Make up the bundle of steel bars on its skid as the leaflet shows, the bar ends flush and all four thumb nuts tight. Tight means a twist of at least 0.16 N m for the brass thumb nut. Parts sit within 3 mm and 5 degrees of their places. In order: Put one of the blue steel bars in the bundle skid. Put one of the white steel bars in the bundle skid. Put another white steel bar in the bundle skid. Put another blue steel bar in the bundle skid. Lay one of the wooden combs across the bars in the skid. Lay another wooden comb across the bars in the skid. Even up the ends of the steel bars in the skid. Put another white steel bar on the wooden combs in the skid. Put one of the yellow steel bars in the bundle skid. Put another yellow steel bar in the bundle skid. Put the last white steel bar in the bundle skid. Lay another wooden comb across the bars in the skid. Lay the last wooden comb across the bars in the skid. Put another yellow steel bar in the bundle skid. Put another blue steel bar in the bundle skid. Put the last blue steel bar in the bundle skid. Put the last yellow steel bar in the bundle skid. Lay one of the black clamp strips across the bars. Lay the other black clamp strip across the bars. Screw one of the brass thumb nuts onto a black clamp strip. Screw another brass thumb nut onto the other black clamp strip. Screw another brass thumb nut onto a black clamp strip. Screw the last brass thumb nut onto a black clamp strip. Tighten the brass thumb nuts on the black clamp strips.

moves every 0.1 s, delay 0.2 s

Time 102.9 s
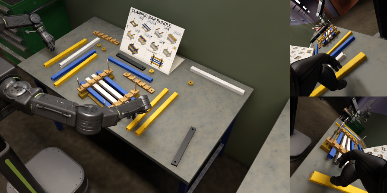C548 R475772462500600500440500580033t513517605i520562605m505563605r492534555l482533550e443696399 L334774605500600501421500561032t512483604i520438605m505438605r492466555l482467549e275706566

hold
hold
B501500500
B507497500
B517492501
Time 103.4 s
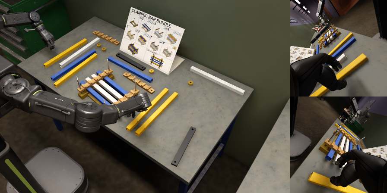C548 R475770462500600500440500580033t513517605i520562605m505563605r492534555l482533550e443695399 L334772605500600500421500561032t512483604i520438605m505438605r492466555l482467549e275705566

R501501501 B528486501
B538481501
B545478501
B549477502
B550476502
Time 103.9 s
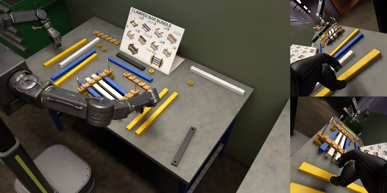C548 R491770471500600500440500580033t513517605i520562605m505563605r492534555l482533550e459695408 L350772613500600500421500561032t512483604i520438605m505438605r492466555l482467549e291705574

B549477502
L498498499 B544479502
B537483501
B527487501
B516492500
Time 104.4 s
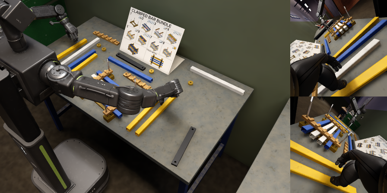C548 R516771484500600500439500579033t513517605i520562605m505563605r492534555l482533550e483695421 L373772626500600500420500561032t512483604i520438605m505438605r492466555l482467549e313705586

hold
hold
hold
hold
hold
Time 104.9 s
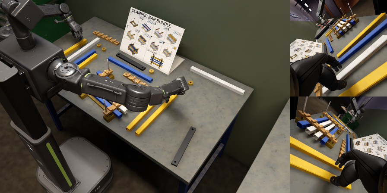C548 R519770486500600500439500579033t513517605i520562605m505563605r492534555l482533550e487695422 L376772627501600501420500561032t512483604i520438605m505438605r492466555l482467549e317705588

hold
hold
hold
hold
hold
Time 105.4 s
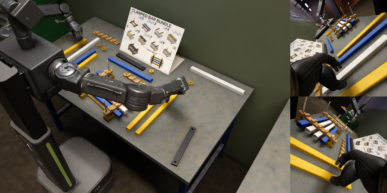C548 R519770486500600500439500579033t513517605i520562605m505563605r492534555l482533550e488695423 L377772628500600500420500561032t512483604i520438605m505438605r492466555l482467549e318705588

hold
R495505496500496500500 L501504492
R489511491500492500500 L503510484
R483519485500487500500 L505516476
R480522483500485500500 L506519472
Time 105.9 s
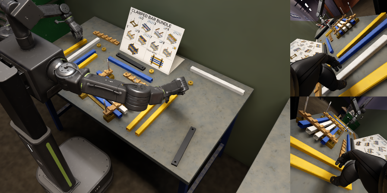C548 R518772485500600500437500578033t513517605i520562605m505563605r492534555l482533550e488695423 L377773627500600501420500561032t512483604i520438605m505438605r492466555l482467549e317705588

R482521484500485500500 L506518474499500500500
R486517488500488500500 L505514479
R491510493 L503508487
R495504496500497500500
hold
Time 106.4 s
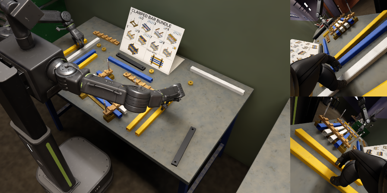C548 R511781479500600500423500563033t513517605i520562605m505563605r492534555l482533550e487697422 L380780616500600500420500561032t512483604i520438605m505438605r492466555l482467549e313708587

R499499499
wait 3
R499499500
R498499500 L498500499
hold
hold
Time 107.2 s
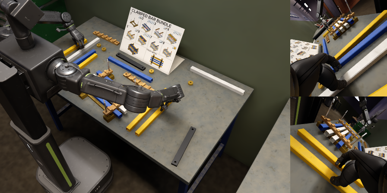C548 R511781479500600500422500563033t513517605i520562605m505563605r492534555l482533550e487697422 L380781616500600500420500561032t512483604i520438605m505438605r492466555l482467549e313708586

R499499500
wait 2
R500506499 L500506499
R501513499 L500513499501501500500
R501518499 L500518499
R500519499 L500519500
R499515499 L499515499
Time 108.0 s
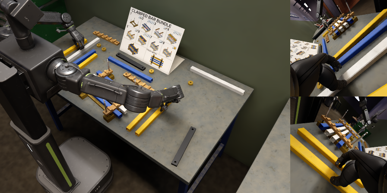C548 R511784479500600500422500563033t513517605i520562605m505563605r492534555l482533550e488699424 L380784615500600500421500561032t512483604i520438605m505438605r492466555l482467549e314710586

R499510499t500504500i500496500m500497500 L499510499t500498500i500502500m500503500
R499505500t500506500i500494500m500491500 L499505499t500492500i500508500m500508500
R499503499t500506500i500494500m500489500 L499503500t500496500i500504500m500503500
Rt500506500i500494500m500494500 Lt501494499i500503499m500503499r500500499
Rt500502499i499498499m500499499 Lt501489497i499504499m500505498r500500498l501500498
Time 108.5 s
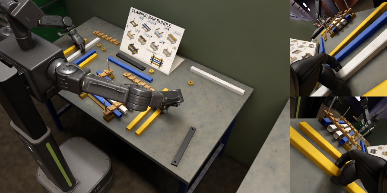C548 R511789479500600500422500563024t513521605i520557606m505557606r492534555l482533550e488701427 L380789615500600500421500561024t512479604i520442605m505442606r492466555l482467549e316712586

Rt501509497i499496498m500495497r500500499l501500499 L499500499t502483495i499508498m500509497
R500499501t501516495i499492497m500492496r500500497l501500498 L500498499r500500498
R501491507500501500500t502520494i499490497m500490496 L501489497500498500500t501484495i499510498m500510497r500500498l500500498e497491502
R502482516500503500500l501500498 L505478495500496500500t501483495r500500498
R505472531500506500500r500500498l501500498 L511469491500492500500r500500498l500500498
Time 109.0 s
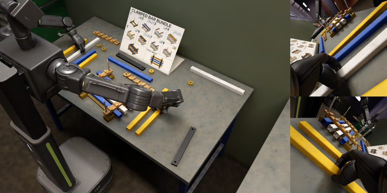C548 R511789479500600500422500563020t513523604i520556605m506556605r492534553l482533549e489701427 L380789615500600500421500561020t513476604i520443605m505443605r492466553l482467548e316712586

R507466543501508500500m499490496r500500498 L518467487500487500500t502482494r500500498l500499498
R509465554501510500500r500500498l500500498 L526474481500481500500
R510468560500510500500 L533482476500477500500m499510496r500500498l500499498
R510472560500510500500r500500498l500500498 L536489474500475499500e503488503
R509475555500510500500 L534493475500477499500e508488504
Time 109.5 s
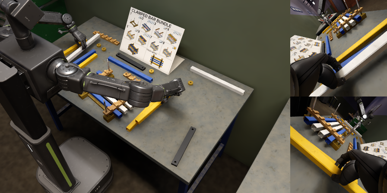C548 R515778496500600500429500571020t513523604i520555605m506555605r492534551l483533546e491698435 L387778610499600501411499546020t512476604i520444605m506443605r492466550l482466545e311704587

R507479543501508500500 L527494479499481498500r500499499l500499499e510490504
R504483532501506499500r499501498l500501499 L519495484499486498500e508491503
R502489518 L511496490500492499500
L504497495500496499500r499499499
hold
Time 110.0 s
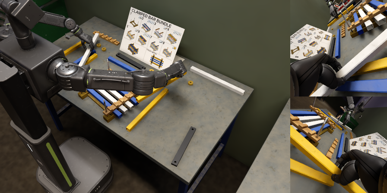C548 R519769516499600500438500579020t513523604i520555605m505555605r492534548l482533544e492697447 L400776602500600500402500518020t513476604i520444605m505444605r492465548l482465543e314700588

Rr500501499l500501499 L499498499
hold
L499498499
hold
R498498498
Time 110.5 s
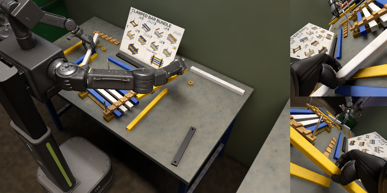C548 R519769518500600500439500579020t513523604i520555605m505555605r492535547l482535543e492697447 L401776601500600500401500516020t513476604i520444605m505444605r491464547l482464543e314700588

hold
hold
hold
B499500500
B493500496
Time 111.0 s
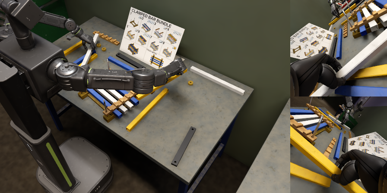C548 R519769517500600500439500579020t513523604i520555605m505555605r492535547l482535543e492697447 L401776601500600500401500516020t513476604i520444605m505444605r491464547l482464543e314700588

B482500490
B469500484
B457500478
B447501473
B440502469
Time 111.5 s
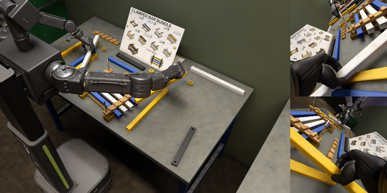C548 R516769508500600500441500581020t513523604i520555605m505555605r492535547l482535543e487697437 L401777595500600500402500518020t513476604i520444605m505444605r491464547l482464543e312699583

B437502467
B437501467
B440501469
B446501472
B454501476
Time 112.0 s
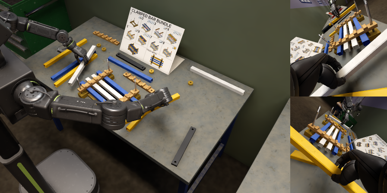C548 R497768461500600500451500587020t513523604i520555605m505555605r492535547l482535543e457697392 L393776561500600500405500531020t513476604i520444605m505444605r491464547l482464543e304700560

B464500481
B476500487
B489500494
Lt501483494
hold
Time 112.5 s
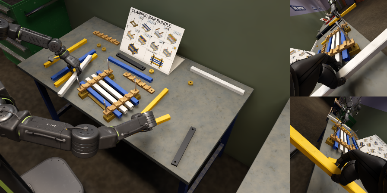C548 R483768435500600501458500591020t513523604i520555605m505555605r492535547l482535543e442697374 L387776543500600500407500537020t513476604i520444605m505444605r491464547l482464543e300700551

hold
hold
hold
hold
hold
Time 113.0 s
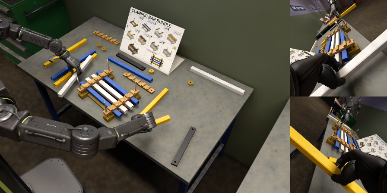C548 R484769436500600500458500591020t513523604i520555605m505555605r492535547l482535543e442697373 L388776544500600500407500537020t513476604i520444605m505444605r491464547l482464543e300700551

hold
L501486498500498500500
L502471495500497500500
L505452491500494500500
L508439489500493500500
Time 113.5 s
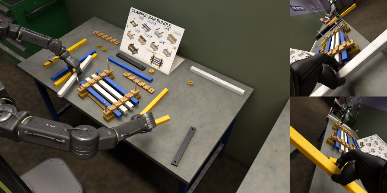C548 R484769436500600500458500591020t513523604i520555605m505555605r492535547l482535543e442697373 L388774544500600500407500536020t512476604i520444605m505444605r491464547l482464543e299698551

L511431487500491500500e498468500
L512430486500490500500e501467499
L515441482500487499500e508469498
L518455478500484499500e516473497
L524472472501479499500
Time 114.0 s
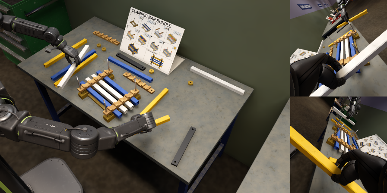C548 R484769436500600500458500591020t513523604i520555605m505555605r492535547l482535543e442697373 L393748539500600500403500524020t512476604i520444605m505444605r491464547l482464543e298685551

L530483466501474499500
L534491462502471497500
L536494460502470495500
L535495459503470494500
L535496460503470492500
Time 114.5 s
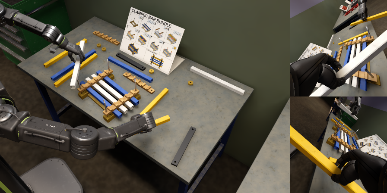C548 R484769436500600500458500591020t513523604i520555605m505555605r492535547l482535543e442697373 L405738526501600503401502489020t512476604i520444605m505444605r491464547l482464543e314677548

L534497460504470491500e566501475
L533499461504471490500e567496467
L530504463504474490500e563491461
L525512468504478490500e557489457
L518526476504483491500e549495458
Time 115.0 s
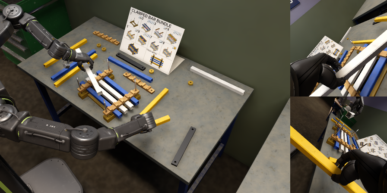C548 R484769436500600500458500591020t513523604i520555605m505555605r492535547l482535543e442697373 L421738509510599510416514448020t512476604i520444605m505444605r491464547l482464543e342675537

L512540483503487493500e541510465
L506552491e530527477
L501557496e521536486
L498551499e514535491
L497539500e509528494
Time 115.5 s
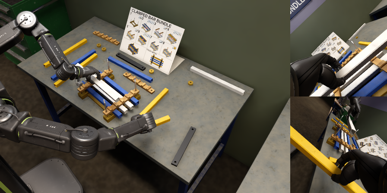C548 R484769436500600500458500591020t513523604i520555605m505555605r492535547l482535543e442697373 L429753500517597517431524432020t512476604i520444605m505444605r491464547l482464543e358680523

L497522500
hold
hold
hold
hold
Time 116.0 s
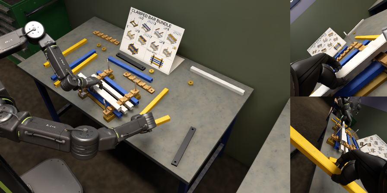C548 R484769436500600500458500591020t513523604i520555605m505555605r492535547l482535543e442697373 L429766500517597517431524432020t512476604i520444605m505444605r491464547l482464543e360687522

hold
hold
hold
L497498500
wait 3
L499498499501500497500
L499499498502500496500
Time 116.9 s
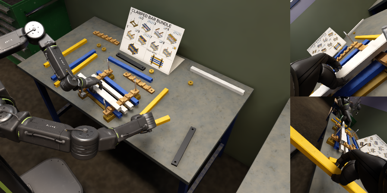C548 R484769436500600500458500591020t513523604i520555605m505555605r492535547l482535543e442697373 L428766500517597517431524432020t512476604i520444605m505444605r491464547l482464543e360687522

L498504497504500495500
L497508498504500495500
L497510499
L497508499
L496504498
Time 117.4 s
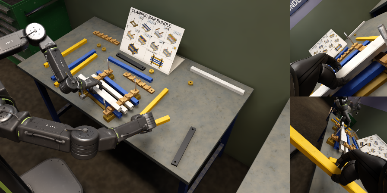C548 R484769436500600500458500591020t513523604i520555605m505555605r492535547l482535543e442697373 L428769500523595521432531433020t512476604i520444605m505444605r491464547l482464543e361691521

L495501497
L495500497498500502500
L496499498495500505500
Re501502503 L499500501490500511500e497494504
L502500504486500514500
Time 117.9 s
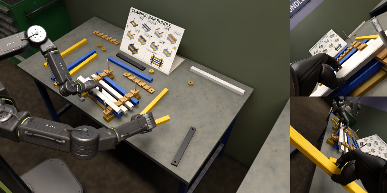C548 R484769436500600500458500591020t513523604i520555605m505555605r492535547l482535543e442697373 L428771499522595520432530433020t512476604i520444605m505444605r491464547l482464543e361692521

L504501505486500514500
L505501506489500510500t501487497i500507498m499508497
L503501504493500506500t500496499i500502499m500503499e497507504
Lt500501500i500499500m500499500e498507504
Li500498500m500498500
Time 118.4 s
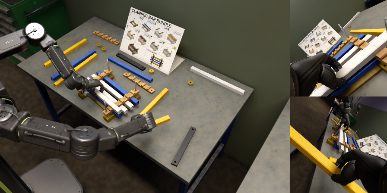C548 R484769436500600500458500591020t513523604i520555605m505555605r492535547l482535543e442697373 L429772500505600504429506430021t512477604i520444605m505444605r491464547l482464543e359691524

Lt500501500i500498500m500498500
Lt500501500i500497500m500497500
Rt502520493i499492498m499491497r500501500 Lt501501500
hold
hold
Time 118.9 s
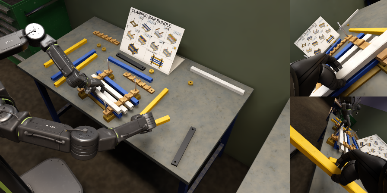C548 R484769436500600500458500591020t513523604i520555605m505555605r492535547l482535543e442697373 L429772500503600502429503429027t512480604i520441605m505441605r491464547l482464543e359692524

hold
R497496501 L498497500t500502500i500498500m500498500r500500501l500500501
R493489507500504500500t501518494i498490497m500490496 L495488502500502500500t500503500l500502502
R487481516500508500500 L490476505500504500500r500502505l501503503
R479469527500514500500 L479464513500510500500r500501503l500501503e475469522
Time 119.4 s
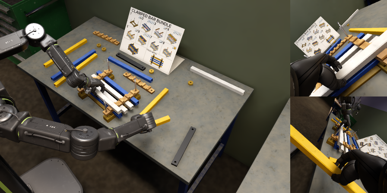C548 R484768436500600500458500591020t513524604i521556605m505556606r492536547l482535543e442697373 L429772500503600502429503430030t513481604i520439605m505439605r491464548l481465543e358691525

R472460537500518500500e498477492 L467457521500516500500l500500502e460462531
R468453543501521499500e498472495 L457454529500522501500r500500502l500500501e444458537
R466450546501522499500e499469501 L453456533500525501500l500500501e434462536
R465453547502523499500 L454464535500526501500
R465458548503524499500e501475513 L458476536500526501500r500500502l501500501
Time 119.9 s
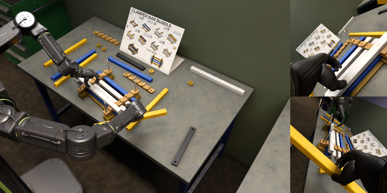C548 R474754450501600500481500598020t513524604i520556605m505556606r492536547l482535543e441686369 L418756508503600502416504446033t513483604i520438605m505438605r491466552l481467547e340676538

R463471551503526499500e503479522 L461495538500526501500l501500501e434504524
R461483554504527498500e505485532 L462512541500527502500r500500502l501500501e435524523
R459495556505528498500e507492542 L462527546500528502500l500500501e439537519
R458502557507529497500 L463534551500529501500l500500501e448537512
R460507554508528497500 L466537552500529500500l500500501e459534507
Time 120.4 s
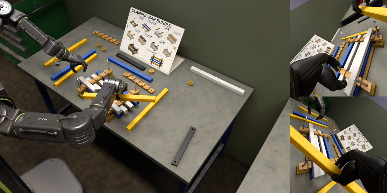C548 R459741472504600502518497598020t513524604i520556605m505556606r492536547l482535543e442677379 L401751525502600501401502483033t513483604i520438605m505438605r491466555l482467548e311678549

R463509550509526496500 L470536553501529500500e468539504
R467519545510523496500 L473535555501529500500
R471533540509520497500 L475536557501530500500
R475544534508517497500 L479535556500529500500
R478548529507515497500 L483533553500527499500
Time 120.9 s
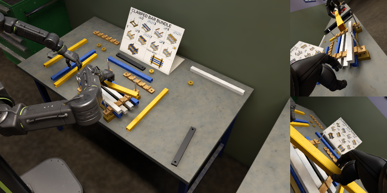C548 R444746495511599510553485583020t513524604i520556605m505556606r492536547l482535543e444684403 L387767549500600500404500526033t513483604i520438605m505438605r491466555l482467549e297695551

R482543521506513498500e489539540 L488526543500523499500
R486534515505510498500e490530529 L492519532501517499500
R492521508504506499500e493519517 L495510518501510500500
L497504508501505500500
L499500501
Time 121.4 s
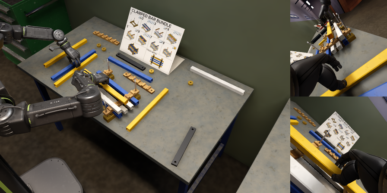C548 R435764507517597517568476570020t513524604i520556605m505556606r492536547l482535543e440699419 L381780569501600499418501558033t513483604i520438605m505438605r491466555l482467549e306708549

hold
hold
hold
hold
R500498498
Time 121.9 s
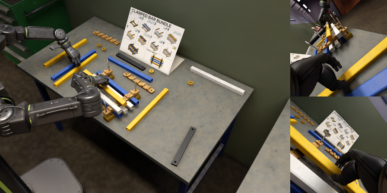C548 R435766508517597518569475568020t513523604i520556605m505556606r492536547l482535543e440699420 L381781571501600500420501560033t513483604i520438605m505438605r491466555l482467549e307708549

R501498497 L501498497
L501498496
hold
hold
hold
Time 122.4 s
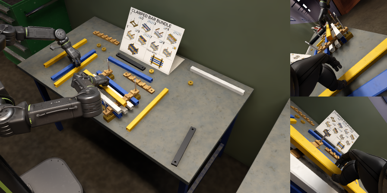C548 R436766507517597518569475568020t513523604i520556605m505556606r492536547l482535543e440699419 L381781570500600500420501560033t513483604i520438605m505438605r491466555l482467549e307708549

R499505498503501496500 L500506499
R499510497506501494500 L500513499501500501500
R498512497505500494500 L500518498
R498509497 L500518498
R497505497 L499515498
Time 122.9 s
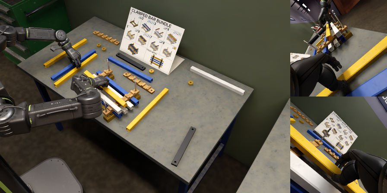C548 R436769507522595522568469567020t513523604i520556605m505556606r492536547l482535543e440703419 L381784570500600500420500560033t513483604i520438605m505438605r491466555l482467549e308710548

R496502496 L499510498t500498500i500503500m500503500
R497500496498500502500 L499505498t500492500i500508500m500509500
R498501496495500506500m499489495 L499502499t500496500i500504500m500504500
R500502499489500511500 Lt500494499i499503499m500503499
R502502501485500515500e498485511 Lt501489497i499505498m500505497r500500498l501500498
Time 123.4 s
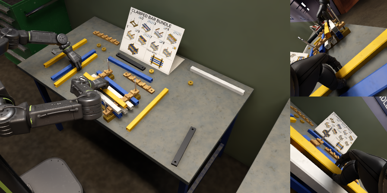C548 R435771507521596520568471567019t512524604i520557605m505557606r492536547l482535543e440704419 L381789570500600500420500560023t513478604i520443606m505443606r491466555l482467549e310713547

R504502503486500514500t501516495i499489497m500488495 Lt502483495i499508498m500508497e505498500
R506502504490500511500t501512496i500492498m500491496 L500497498i499508498r500500498
R504502503t500504499i500497499m500497499 L501487491500498500500t502484495i499509498m499509497r500500498l500500498
R502501501498500503500t500501500i500501500m500501500 L503475482500495500500i499510498m499510497r500500498
Rt500501500i499503500m500503501 L507460469500490500500t501483495r500500498l500500498
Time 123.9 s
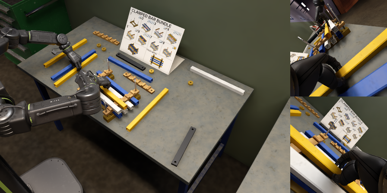C548 R436772508504600503571495570021t512522604i520556605m504556605r492536547l482535543e439699423 L381789570500600500420499560020t513476604i520443605m505443605r491466553l482467547e310712548

R501499498t501500500i500503501m500503501 L509448458500485500500r500500498l500499498
R504490494500501500500i500503500m500503500 L511442450500482499500e472457506
R509480487500502500500t501499500i500503500m500503500 L511439445499481499500r500500498l500499498e480455504
R518477473500505500500t500496500i500503500m500504500r500499503l500500502 L511439443499481499500
R527481459500508500500m500502500l500499503e513484462 L511439443499481499500r500499498
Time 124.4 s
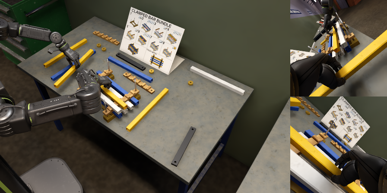C548 R437770507503600502572496570027t513521604i520560605m505560606r492536547l482535543e440697421 L385769553500600501409499541020t512477604i520444605m505444605r492466550l482466544e298696551

R536487446500510500500r500498506l500498505e513489452 L511442446499482499500
R542491438500511501500r500500503e512490444 L510447450499483500500
R545495434500512501500m501500500r500500503l500500502e509494440 L508457459499486500500
R546501433499512501500r500500502l501500501e504497441 L506468470499489500500t502482494r500499499
R546505434499512501500l501500501e500500444 L503480483
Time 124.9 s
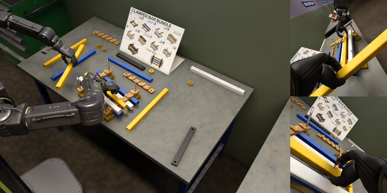C548 R453764484502600503581497559033t512517604i520562606m505562606r492535553l481533548e445692399 L389745531500600501401500516020t512476604i520444605m505444605r492465548l482465543e297680550

R545508435499512500500r500500502l500500501e496502447 L501490492
R545510434499512500500r500500501l500500501e493504449
R544511434500512500500l500500501e491504453
R545511434500513501500r500499501e489504457
R545510434500513500500e489502463
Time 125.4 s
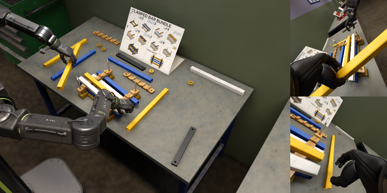C548 R473768456502600502590498543033t512517604i520562606m506562606r492534555l482533549e443693375 L390741527500600500401500510020t512476604i520444605m505444605r492464547l482465543e298677550

R545510434499512500500
R545510434499512500500
R544510435499512500500
R544510435499512500500
R544510435499512500500e494502488
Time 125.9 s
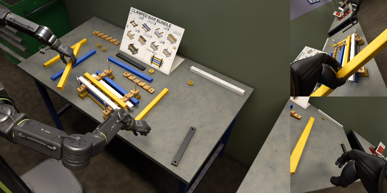C548 R493773427501600501597499526033t512517604i520562606m506562606r492533556l482533550e437694360 L390741526500600500401500510020t512476604i520444605m505444605r492464547l482465543e298678550

R544510435499512500500e497502495
R543508438500512500500e501503501
R540508442500511500500
R532506453499509499500
R523504465499507499500
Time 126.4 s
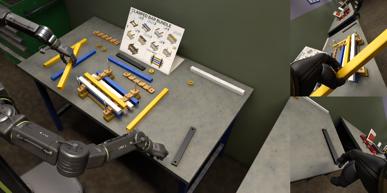C548 R512777399499600501600501508033t512517604i520562606m506562606r492533556l482533550e436696357 L390741526500600500401500510020t512476604i520444605m505444605r492464547l482465543e298678550

R513501480
hold
hold
hold
hold
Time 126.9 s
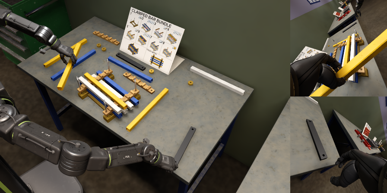C548 R519779389500600500600500502033t512517604i520562606m506562606r492533556l482533550e436697359 L391741526500600500401500510020t512476604i520444605m505444605r492464547l482465543e298678550

hold
R498499501 L498499500
R497499502
hold
L498499500
hold
